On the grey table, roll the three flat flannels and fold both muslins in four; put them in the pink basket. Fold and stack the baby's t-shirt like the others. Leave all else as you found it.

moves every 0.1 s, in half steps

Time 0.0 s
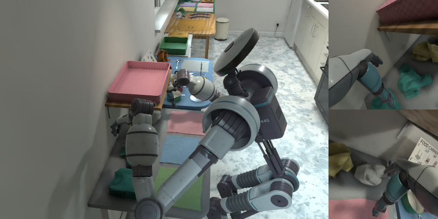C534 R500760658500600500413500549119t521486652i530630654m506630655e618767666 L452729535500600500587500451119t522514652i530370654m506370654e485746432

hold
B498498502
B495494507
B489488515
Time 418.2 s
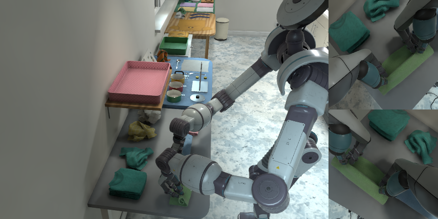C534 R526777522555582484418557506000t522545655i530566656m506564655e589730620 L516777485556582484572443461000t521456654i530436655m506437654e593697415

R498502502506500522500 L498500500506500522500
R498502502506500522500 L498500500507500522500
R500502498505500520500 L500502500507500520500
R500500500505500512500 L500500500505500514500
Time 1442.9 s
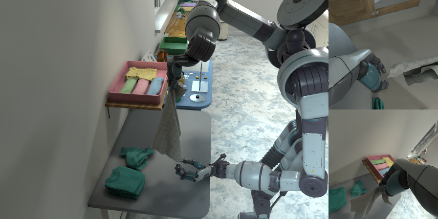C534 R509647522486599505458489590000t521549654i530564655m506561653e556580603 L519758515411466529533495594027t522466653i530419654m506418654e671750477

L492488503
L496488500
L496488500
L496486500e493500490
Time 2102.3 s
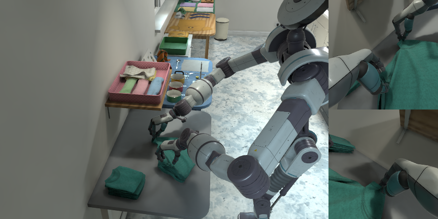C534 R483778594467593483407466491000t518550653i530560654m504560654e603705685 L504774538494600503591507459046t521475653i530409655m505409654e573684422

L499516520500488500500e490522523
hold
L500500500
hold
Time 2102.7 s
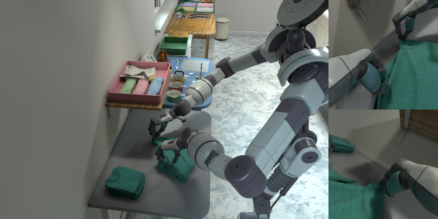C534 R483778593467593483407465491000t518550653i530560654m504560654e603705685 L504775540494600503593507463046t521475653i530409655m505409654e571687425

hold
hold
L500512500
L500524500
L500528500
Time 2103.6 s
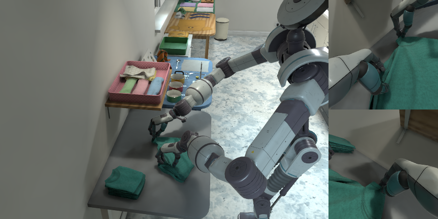C534 R483778594467593483407465491000t518550653i530560654m504560654e603705685 L504780540494600503593507463046t521475653i530409655m505409654e572689426

hold
hold
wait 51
L496498502495500488500
L492496503490500477500t500498500i500502500m500502500
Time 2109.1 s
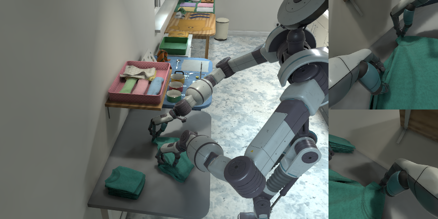C534 R483778593467593483407465491000t518550653i530560654m504560654e603705685 L504780540499600501593502463046t521475653i530409655m505409654e571689427

L490492505490500477500t500495500m500501500
L492496505493500484500t501489498i500506499m500503499e471480518
L494498504t502479495i500512497m500506498
L492498503t503472492i500518496m501510498
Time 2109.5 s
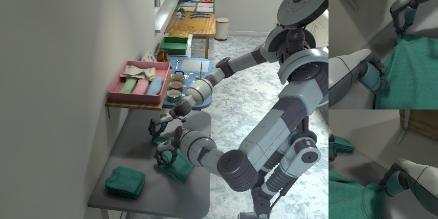C534 R483778594467593483407465491000t518550653i530560654m504560654e603705685 L503780541508600497592491463020t523458650i530419652m506414653e565685431

L494500500t502477493i500515496m501509498
L494502500t501485495i500511497m500508498
L496502500502500504500t500493498i500507499m500506499
L496502502503500508500t500495499m500505500
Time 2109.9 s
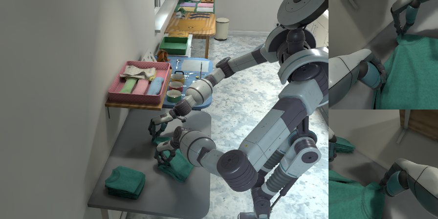C534 R483778594467593483407466491000t518550653i530560654m504560654e603705685 L502780541506600497593493463000t523443646i530429651m506424651e565685431

L498502502505500510500m500504500
L496502500505500512500t501495499i499507498m500503500
L496502498505500510500t500497500
L498504502503500508500t501494499i500508498m500503500
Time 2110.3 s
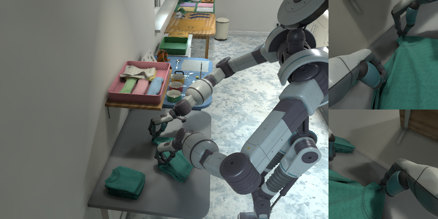C534 R483778593467593483407465491000t518550653i530560654m504560654e603705685 L501780541500600500593500463000t523443648i529429652m506428651e567687430

L496500504502500506500t501492497i500510497m500503500
L494500504t502489495i500512496m500504499
L492500503500500502500t502486494i499514495m500505499
L492502503500500502500i499514495
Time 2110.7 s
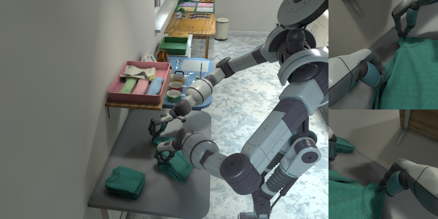C534 R483778594467593483407465491000t518550653i530560654m504560654e603705685 L500780542497600501593503463000t523442648i530430653m506431651e568688430

Lt502485494i499515494m500504499
Lm500504499
Lt502484493i500516494m500505498
L500500500
Lt503483493i500517494
Lm501505498
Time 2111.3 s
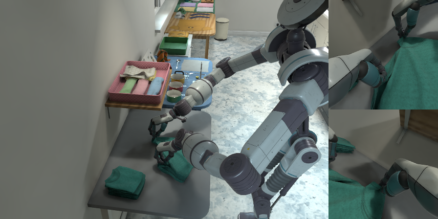C534 R483778594467593483407465491000t518550653i530560654m504560654e603705685 L499780542497600501593503463000t522442649i530430654m506432652e568689430

Li499517493
Lt503482492i499518492m501506498
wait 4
L498490500
L494480500
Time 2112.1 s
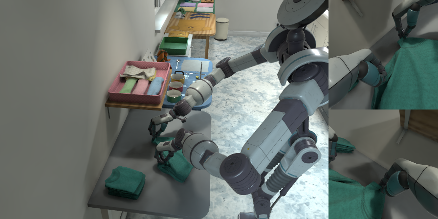C534 R483778593467593483407466491000t518550653i530560654m504560654e603705685 L499779542497600501593503463000t522442649i530430654m506433652e568689430

L490470501
L488470501e492482497
L484468499e490478497
L482470499e490480497
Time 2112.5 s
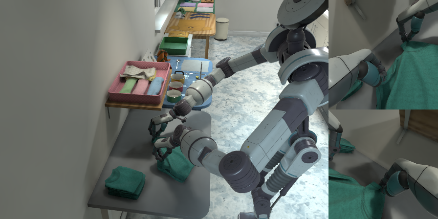C534 R483778594467593483407465491000t518550653i530560654m504560654e603705685 L496773542497600501593503463000t522442649i530430654m506433652e566685430

L486480499e494488498
Le498496498
hold
hold
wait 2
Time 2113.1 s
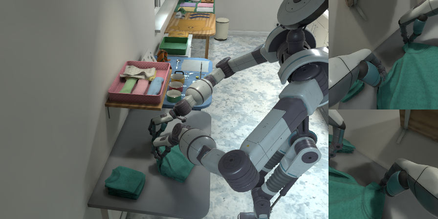C534 R483778594467593483407465491000t518550653i530560654m504560654e603705685 L495771542497600501593503463000t522442649i530430654m506433652e565684429

hold
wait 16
L488492499498500496500
L474484500498500494500
L466480498500500498500
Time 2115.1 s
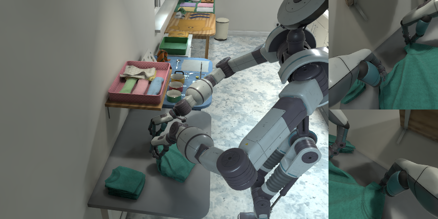C534 R483778593467593483407465491000t518550653i530560654m504560654e603705685 L492769542499600500593501463000t522442649i530430654m506433652e564682430

L466488494502500506500
L467496492505500510500
L467502492505500512500
L467510492505500512500e502506502
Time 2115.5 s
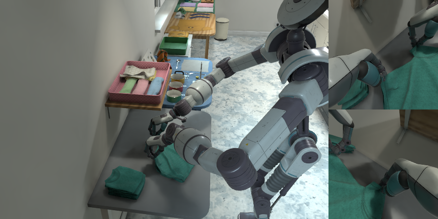C534 R483778593467593483407465491000t518550653i530560654m504560654e603705685 L485769541493600503592508463000t522442649i530430654m506433652e564683430

L468514494505500512500
L468518494505500512500
L472524494505500512500
L475526492505500512500
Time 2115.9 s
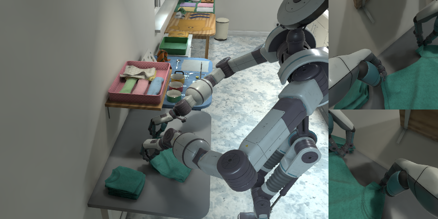C534 R483778594467593483407466491000t518550653i530560654m504560654e603705685 L478773540485599506592516463000t522442649i530430654m506433652e565685431

L479524493505500512500
L488516495
L496506498500500504500
hold
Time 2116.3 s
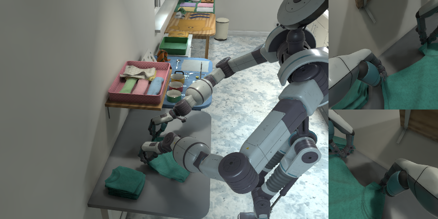C534 R483778593467593483407465491000t518550653i530560654m504560654e603705685 L476775539481598508591520463000t522442649i530430654m506433652e567689432

hold
hold
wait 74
R506492498500502500500 L504498500500500502500
R512484495502506502500 L506496498
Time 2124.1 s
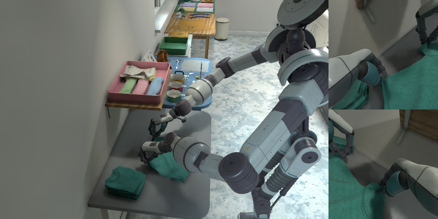C534 R483777593467593483407466491000t518550653i530560654m504560654e603705685 L476775539480598507591521463000t522442649i530430654m506433652e567689431

R516480493504508502500 L508496495502502502500
R518480493504508502500 L508494493502502502500
R516478493502508502500 L508496493502502504500
R518480493502508502500 L506496496
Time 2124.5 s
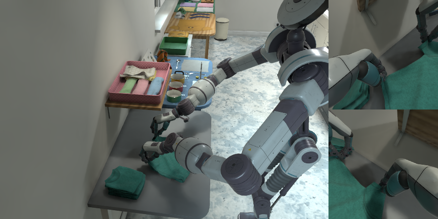C534 R486773592465593487407464496000t518550653i530560654m504560654e605706685 L477774538479597509590523463000t522442649i530430654m506433652e569689429

R519482491502506502500 L508496497500502502500
R521482489502506502500 L508494497
R521482489500508502500 L508496495500502502500
R523482488500508500500e504504500 L508496493
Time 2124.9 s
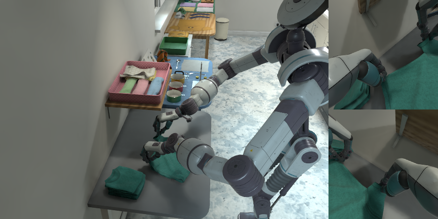C534 R490769591463592489407463500000t518550653i530560654m504560654e607708685 L479773538478597509589524462000t522442649i530430654m506433652e570689428

R523482488500508500500e502502500 L508496493500504500500
R523482488500508502500 L510496495502504500500
R525486486500508502500 L510498497
R527488486500506500500 L512500497500502502500
